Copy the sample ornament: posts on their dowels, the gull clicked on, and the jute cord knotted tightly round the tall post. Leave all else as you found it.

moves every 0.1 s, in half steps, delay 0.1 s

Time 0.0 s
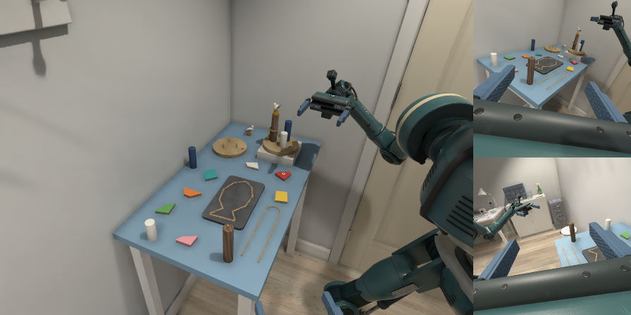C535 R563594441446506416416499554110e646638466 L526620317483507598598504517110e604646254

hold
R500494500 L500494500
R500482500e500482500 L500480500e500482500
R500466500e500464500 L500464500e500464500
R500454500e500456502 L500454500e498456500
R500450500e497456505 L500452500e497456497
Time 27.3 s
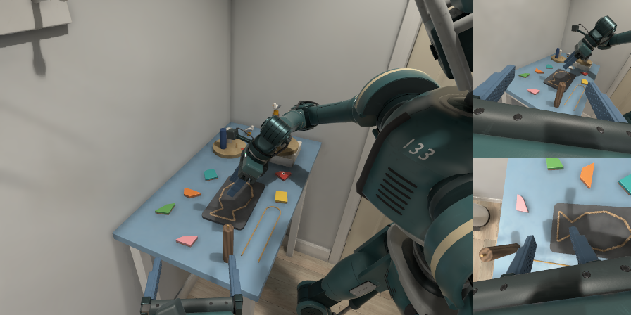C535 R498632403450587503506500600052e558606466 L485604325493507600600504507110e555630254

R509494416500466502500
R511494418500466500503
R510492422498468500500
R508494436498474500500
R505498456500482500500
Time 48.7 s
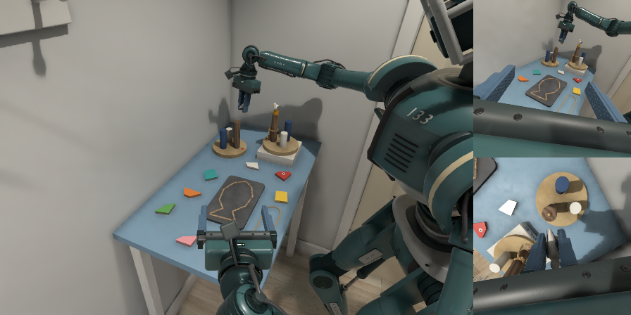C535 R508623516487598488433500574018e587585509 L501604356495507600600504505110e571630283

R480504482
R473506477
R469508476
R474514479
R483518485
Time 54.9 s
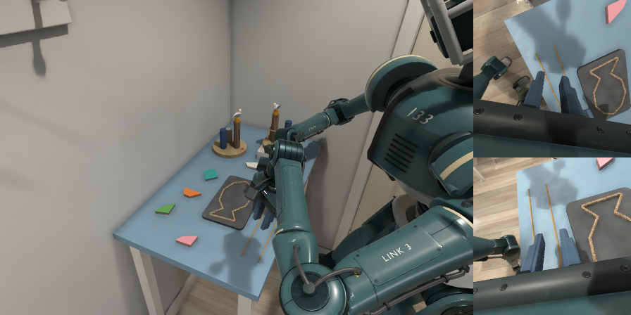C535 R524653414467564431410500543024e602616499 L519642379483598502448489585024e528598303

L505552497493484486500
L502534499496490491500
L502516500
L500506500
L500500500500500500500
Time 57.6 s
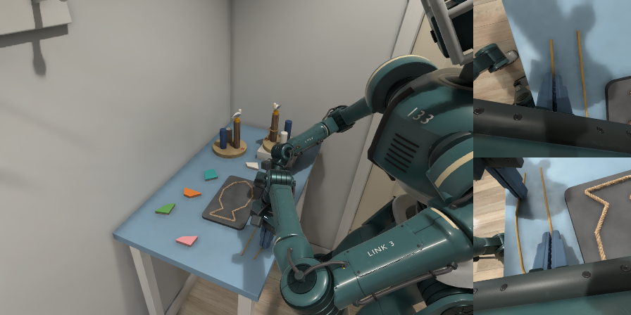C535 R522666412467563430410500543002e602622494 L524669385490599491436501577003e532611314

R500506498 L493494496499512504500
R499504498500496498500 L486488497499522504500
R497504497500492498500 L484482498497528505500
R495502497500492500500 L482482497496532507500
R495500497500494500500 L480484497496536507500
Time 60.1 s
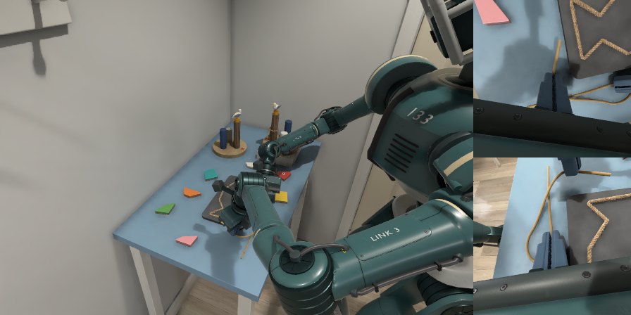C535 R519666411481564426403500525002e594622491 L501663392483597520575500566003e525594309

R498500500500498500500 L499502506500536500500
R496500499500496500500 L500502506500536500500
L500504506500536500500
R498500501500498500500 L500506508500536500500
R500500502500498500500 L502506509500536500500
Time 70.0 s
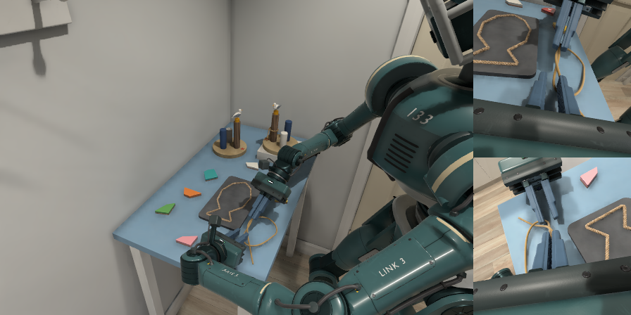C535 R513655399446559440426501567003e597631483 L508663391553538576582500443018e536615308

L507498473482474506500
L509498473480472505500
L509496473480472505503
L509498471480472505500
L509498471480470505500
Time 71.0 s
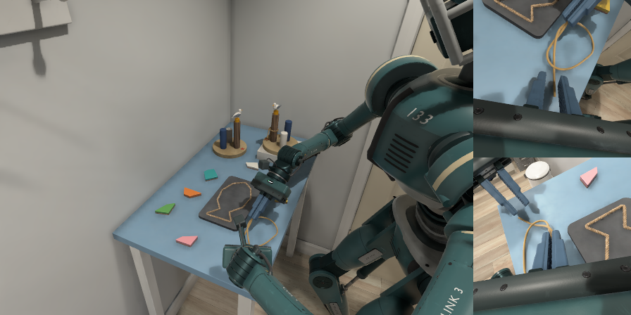C535 R513655399446559440426501567003e597631483 L512661374506570572600497494021e546601275

L506496477485478502500
L504498483489484501500
L502500490494490500500
L501500496
hold
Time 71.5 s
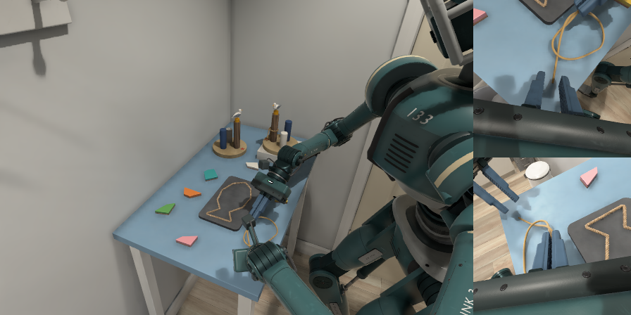C535 R513655399446559440426501567003e597631483 L513660370494577564599500510024e549596269

hold
hold
hold
L502500500
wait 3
L502510509
L503522519500500500496
L505528522e487512519
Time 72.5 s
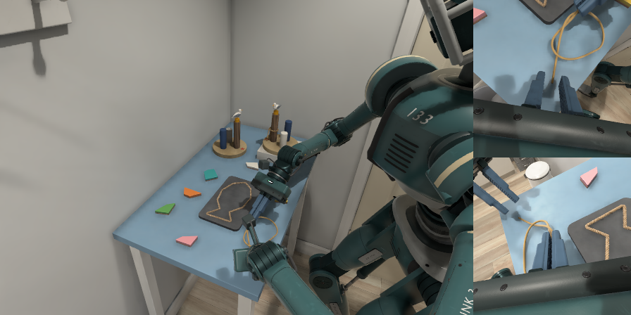C535 R513655399446559440426501567003e597631483 L514661370494577564599499510024e548596270

L503526519
L501522511
L501516504
L500508500
hold
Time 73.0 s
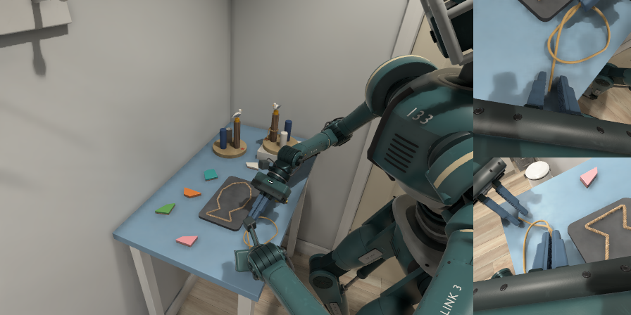C535 R513655399446559440426501567003e598631483 L515667375494577564599499510020e546600274

hold
hold
L500502500500500502494
L500504500500500502481
hold
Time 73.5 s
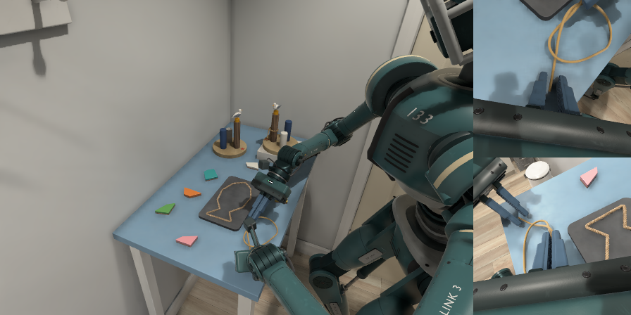C535 R513655399446559440426501567003e598631483 L515668374493577564599500510013e546600274

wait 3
L498502500
hold
hold
R499490506502500500500 L495488503500498500500
R495478513 L494470507
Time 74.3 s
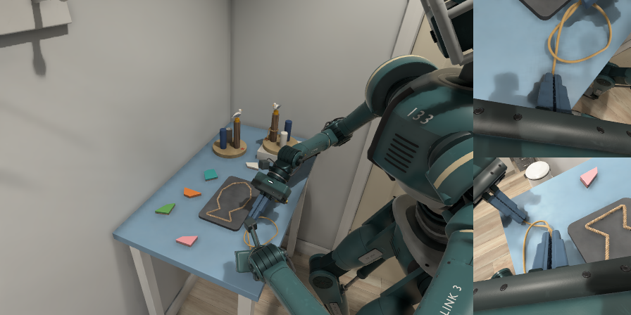C535 R513655399446559440426501567003e598631483 L515668375493577564599500510002e546600274

R491458527 L492444515502496499500
R489444536500502498500 L488422522504496499500
R483436543502504499500 L486410530504496501500
R482434547 L483408533506494501500
R481432551500502498500 L483410535506492501500
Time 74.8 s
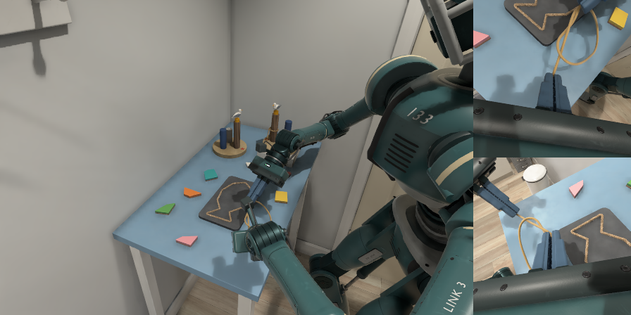C535 R511645405446560441427500568003e595625489 L512654378492575565599500513001e544595274

R478430552502504499500 L482410537504492499500e473472518
R477430558502504499500 L480412538504492499500e469470523
R476430562502504499500 L477414540506492501500e470472527
R474432568505506497500 L477418542504492501500
R473430574 L475418541504490501500
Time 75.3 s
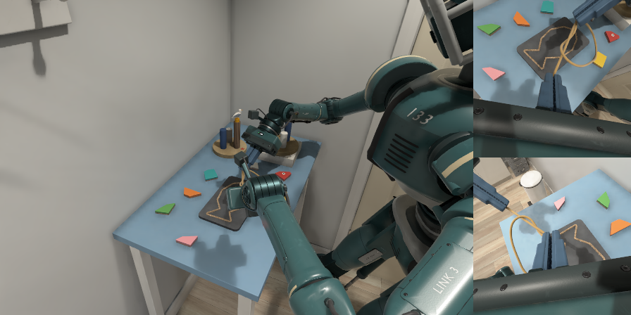C535 R505624419445561442428501569003e590614497 L507627391486571569598499520001e536589280

R470432579507506498500 L473422541504488501500
R470432583507508498500 L471424542503488503500
R469434587507510498500 L468426543503488503500
R468438593509510498500 L466430543503486503500
R466440594511510497500 L466434545501486502500
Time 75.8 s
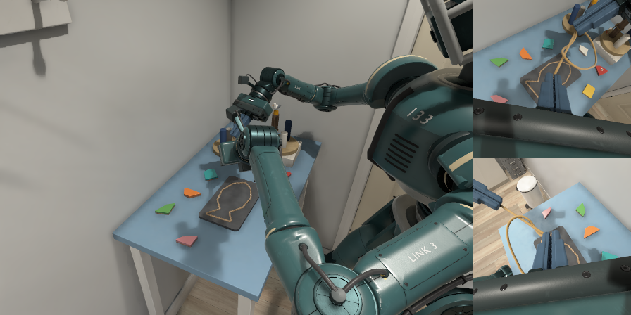C535 R498604436445562444429502571003e586603502 L501605407479565573596499528001e527582293

R465442598511510497500 L463436546501486502500
R465442603509512496500 L463440548503484503500e481462557
R465446603509512496500 L463444548503484503500e485462558
R465448603511512497500 L461448548501484502500e489466559
R468454599511512497500 L462454544501484504500e492466554
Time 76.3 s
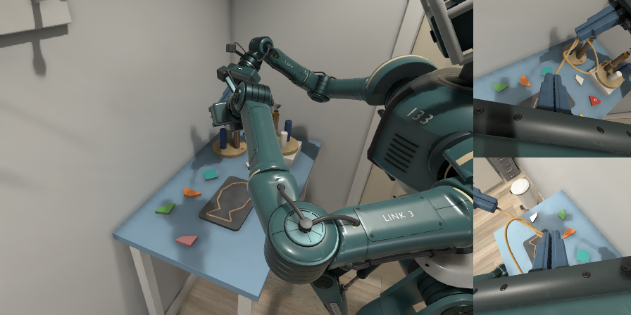C535 R490588454446565446431503573003e580594503 L493588426470559575593498538001e521575312

R475466582511512497500 L470466527501488504500e496476538
R484480562 L477478509498490501500
R492492546 L484490490496492501500
L488498481
hold
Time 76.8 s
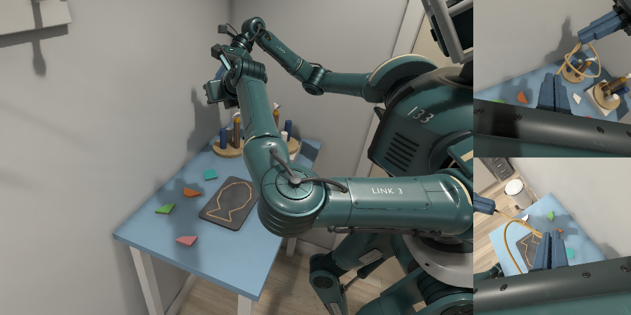C535 R485579466446567449433502574003e574588502 L488579437465556575590498544001e519570324

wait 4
B500500499
B503503490
B508509474
R496504530 B513515458
B516519446
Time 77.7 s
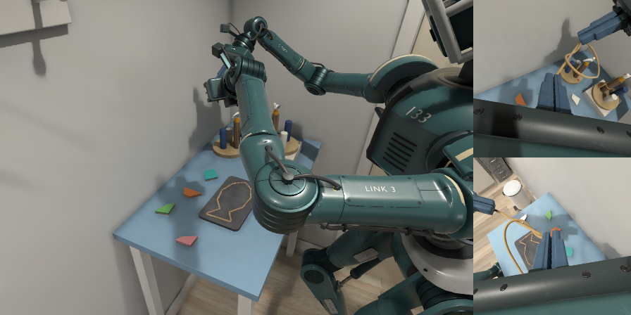C535 R486579470444566451436502577003e577588502 L489579441467555577591499540001e516570326

B518521439
B518521439
B516518445
B512514457
B507509474
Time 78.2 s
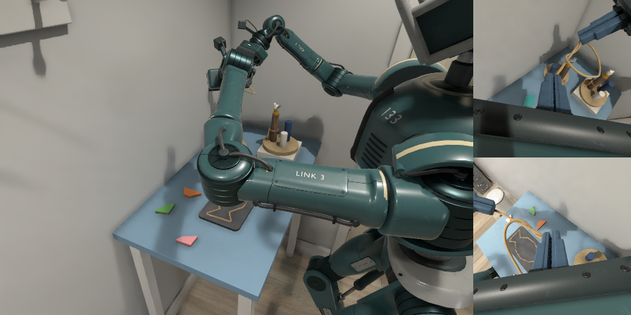C535 R498579487434567465454502589003e594588499 L493579458484555582598499520001e495570341

hold
hold
hold
hold
hold
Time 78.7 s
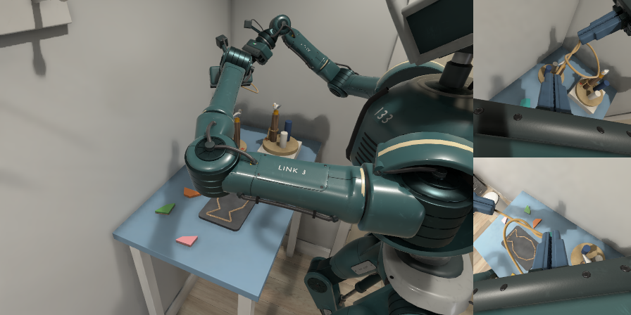C535 R501579491433567468458502591003e597588498 L495579462488555583599499515001e492570345

R503502513502500500500 L504502507500500502500
R509504531504502499500 L510502519
R520508559507506498500 L516504535
R526512583505510495500 L520508551495498503500
R530516603504512493500 L523512562
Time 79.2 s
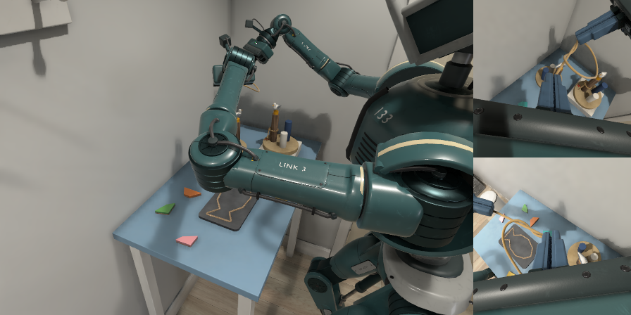C535 R502579496433567469459501591003e599587499 L498579467489554583599499514001e494570349

R531516611506512491500 L522514566496496501500
R533516612509514490500 L521514565
R534516610511516490500 L520512561496494501500
R531514590510514492500 L512510540
R522510568508512494500 L503506519
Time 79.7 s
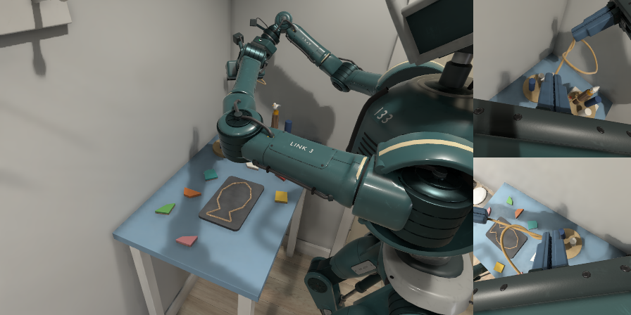C535 R508582518435571473464503593003e599582500 L507582489488555583599499515001e505569370

R515506547 L492502498
L487502486
R509506529 L486502482
hold
hold
R509502523509508498500
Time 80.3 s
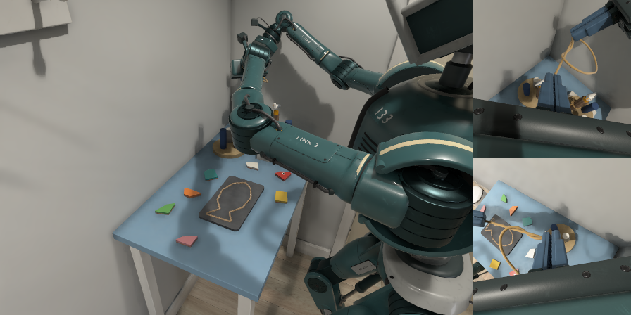C535 R510583524436572473465503594003e599581500 L509583494488554583599499515001e509568374

R509496515508508500500 L486502482
R506486501506506501500 L487504484
R502478490503500505500 L490506489494498500500
R501470480501494511500 L495510497496500501500
R499464473497488514500 L499516506500502502500
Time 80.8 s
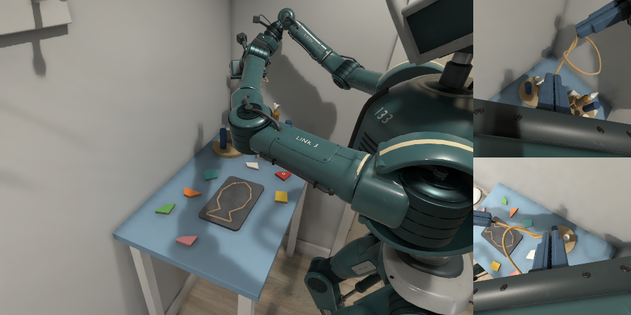C535 R511580522434571475466501594003e600581501 L509583493487555582599499516001e508568374

R497462472492482515500 L502524515504508501500
R495466478492478516500 L503530519508512502500
R497476487495482513500 L502526515508510502500
R498486491496488507500 L501516511506506501500
R499492496
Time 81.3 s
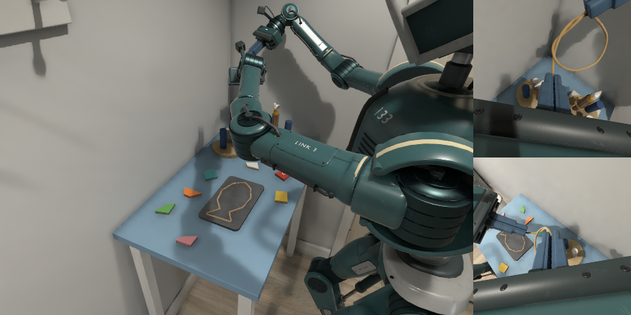C535 R510570516430560462452500588003e599580500 L509589496492552585600500509001e509573375

hold
hold
hold
hold
hold
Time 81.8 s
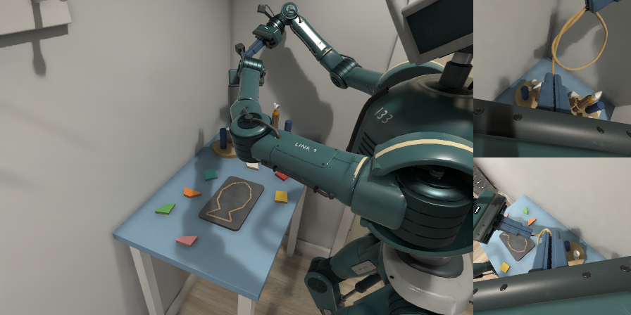C535 R510569515430559459450500587003e598580500 L509590497493551586600500508001e510574375

R500498502500500500508
R499494504
R497490503
R497490503500500500508
R499490504
R499490504
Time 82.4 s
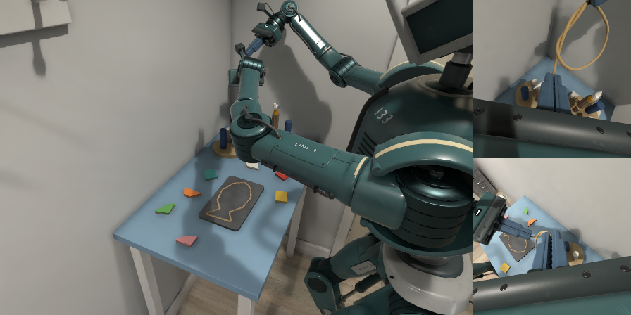C535 R510568516430559459450500587004e597578500 L509590497493551586600500508001e510574375

R497490503
R497490503
R499490504
R499488506
R499488506
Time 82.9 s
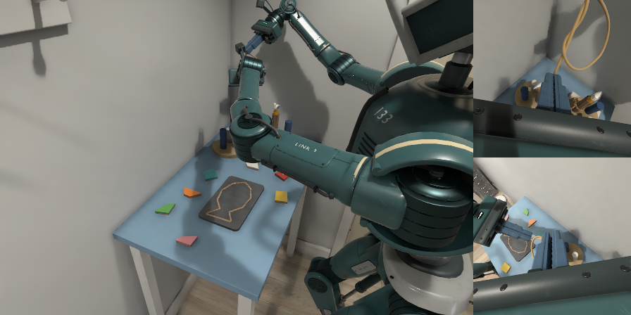C535 R509565517430559459450500586004e595576500 L509590497493550586600500508001e510574375

R500488506
R500488506
hold
hold
hold
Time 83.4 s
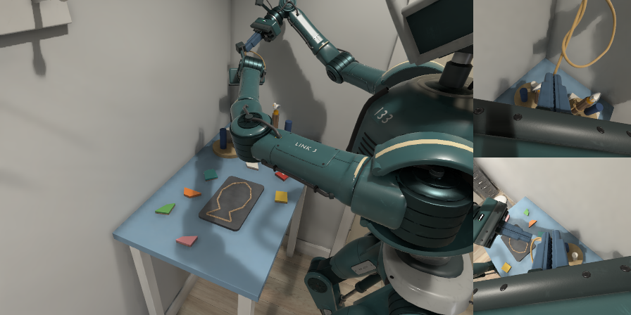C535 R509564517431559459449501586004e593575499 L509589497493550587600500508001e510574375

hold
R503492505501502502509
R502490507
R502486509
R499490504
R498492501
R497494503
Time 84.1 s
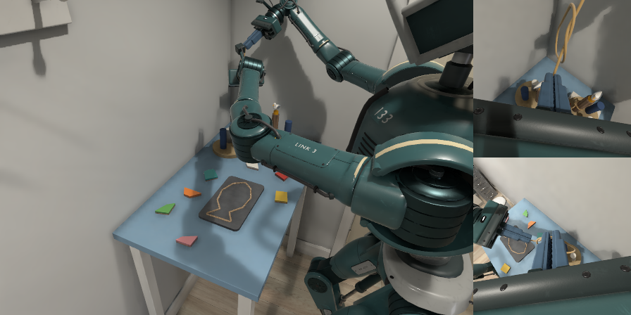C535 R509562518430559460450500587004e593573499 L509590497493551586600500508001e510574375

R499494504
R500492502
R500494502
hold
hold
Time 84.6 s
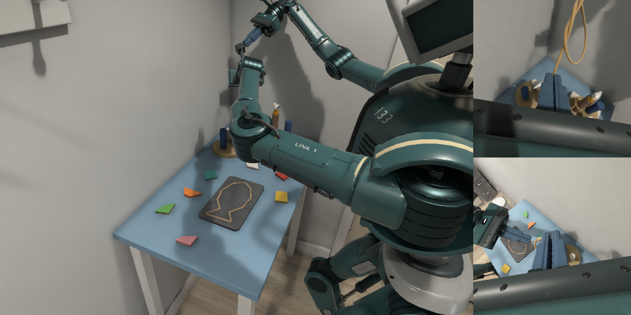C535 R508560519430559460450500587004e592571499 L509590497493551586600500508001e510574375

hold
hold
hold
hold
hold
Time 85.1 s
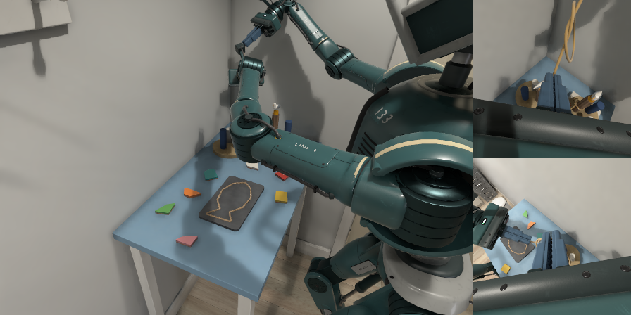C535 R508560519430559460450500587004e591571499 L509590497493551586600500508001e510574375

hold
hold
hold
hold
hold
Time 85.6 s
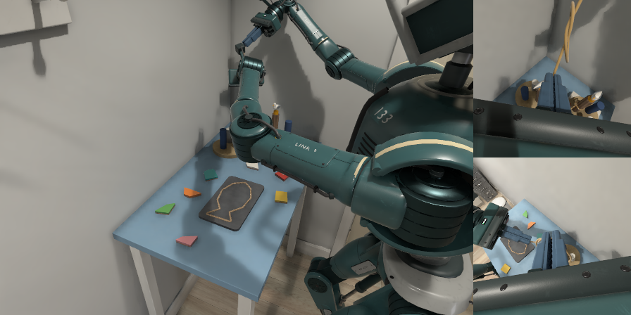C535 R508560519430559460450500587004e591571499 L509590497493551586600500508001e510574375

R500510502500502498490 L500500498
R502526507501504496500 L499500496498498500500
R505546514504508493500 L498500493496496499500
R506562518505512489500 L499496489496494499500
R508570518505514487500 L497496487496494499500
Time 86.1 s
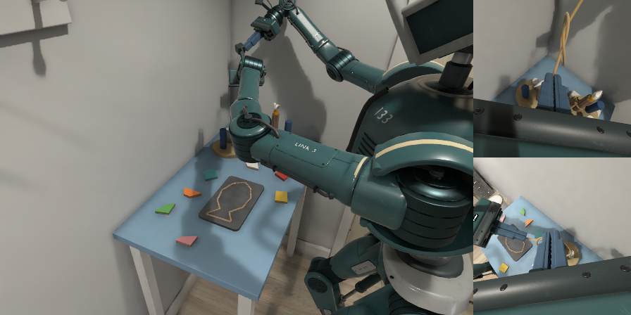C535 R509565521430562463453500588002e594574500 L509590496492552585600500510001e509573375

R508574518505516487500 L497496487494494499500
R507574520505516487500 L497498487494494499500
R508566518505514487500 L499496489496496499500
R507548514504510491500 L498498491496496501500
R504532509501506494500 L499498496
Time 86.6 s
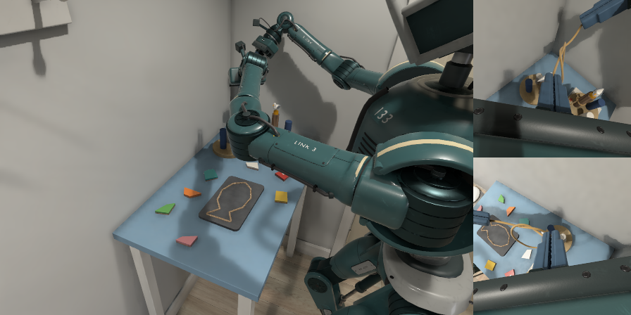C535 R510585526434572476466500594002e601581500 L508589492488556582599499515001e508571373

R503516505 L500500498
hold
hold
hold
hold
hold
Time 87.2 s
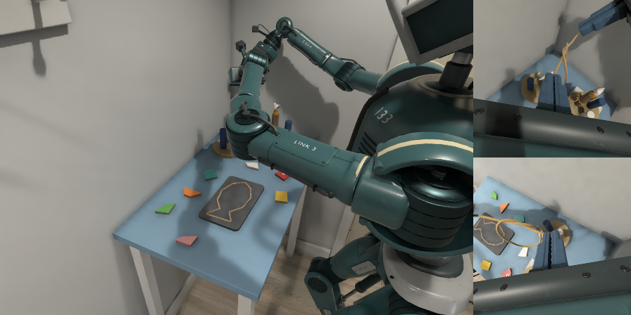C535 R511589527436573478469501595002e602583500 L508589492487557581599500516001e508571373

hold
R486500498502500500500 L488500499
R471500499 L471500499
R449502499 L447500499
R428502500 L426502498500498498500
R418504500 L417504495
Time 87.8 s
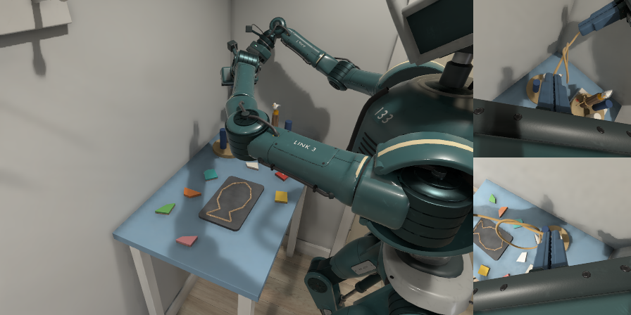C535 R503589527436573478468500595002e596581499 L499589491487557581599500516001e507571372

R422510499502502499500 L420512496
R448534501 L449536499
R477562502 L479564501
R495582503 L494580500500500502500
R500582502 L498582500
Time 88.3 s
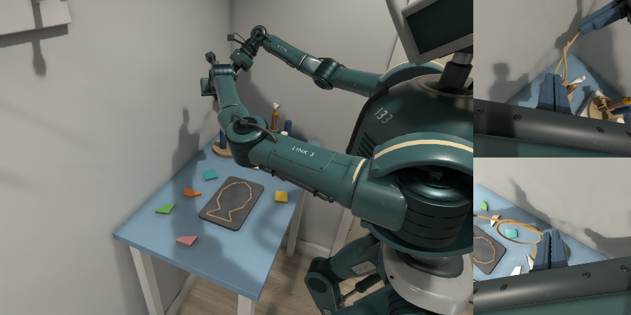C535 R488597526436574479469500595002e581579494 L485597491487557581599499517001e508575373

R511564499 L509566498
R524544496e532540504 L522544495
R536524495 L538524495
R545514495 L545514495
R548508498500498498500 L548508500
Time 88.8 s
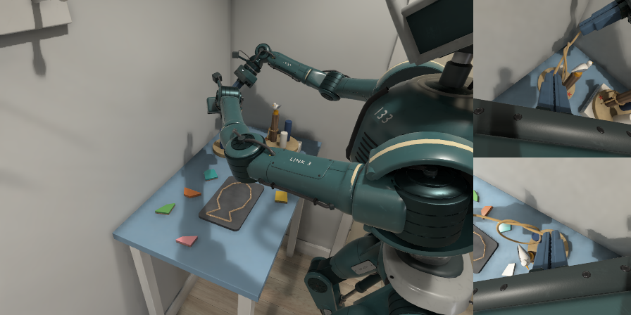C535 R494613526436574480469499595002e588590495 L491612490486557581599500517001e507583371

R547504502 L547504504
R544502507501496494500 L547502508
R541502510502496490500 L547502510
R539506508503496486500 L547504510502502500500
R538510506503494486500 L546508508
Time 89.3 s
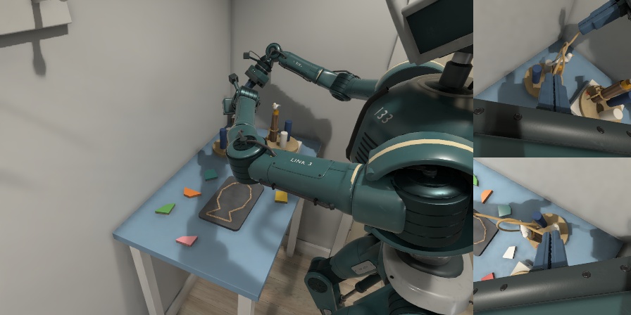C535 R506614527440578480467499594002e599591498 L504614492486556581599500517001e508585371

R534518505506494483500 L545518503502502500500
R531528502507494479500 L541528500502502500500
R525538500507492479500 L535536501502502500500
R518546501508490477500 L529542501504502501500
R508552500511490474500 L519552499504502499500
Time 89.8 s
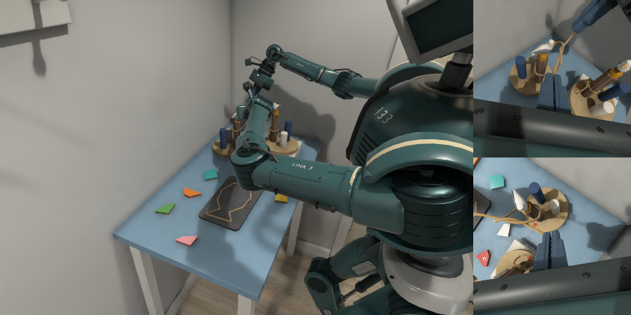C535 R514620528454587482462499592002e601590499 L514619492487555583599500515001e510590372

R500556500513490474500 L512558495502502499500
R494560499512492476500 L505560489502502500500
R494562500509494480500 L502562484504504501500
R497560505505506489500 L490558473502510500500
R499552510502520499500 L479552462500514500500e472506464
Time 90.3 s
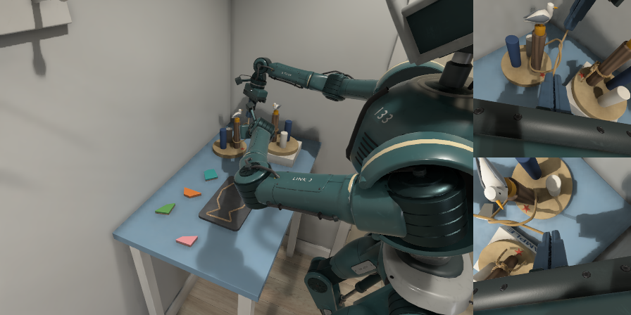C535 R514638528477597488454500589002e591591496 L518637490491552585599499511001e513600369

R503538513499528506500 L473538460500516500500e466488464
R504524516498532510500 L469524461500516500500e463474466
R504514516498532510500 L470512465500514500500
R503508513499530510500 L473508470498514500500
R503502511500522508500 L479504478498510500500
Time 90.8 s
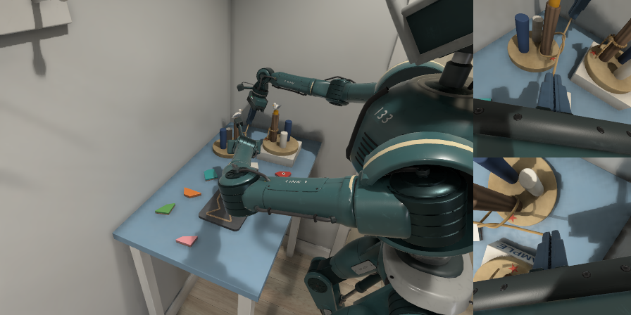C535 R515646532469595494480500598002e595595495 L510645479503552585600499497001e504597360

R502500507499514506500 L485500486500506500500
hold
hold
L500500500
hold
